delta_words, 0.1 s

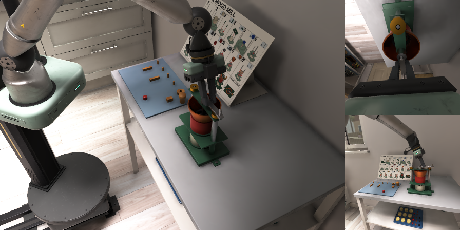R 101 587 648, 18 91 -37, 90 0 43, 15. Camera 806, -1 71 71, 100 1 0

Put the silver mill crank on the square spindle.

R down 1 tipaway 0 open 15
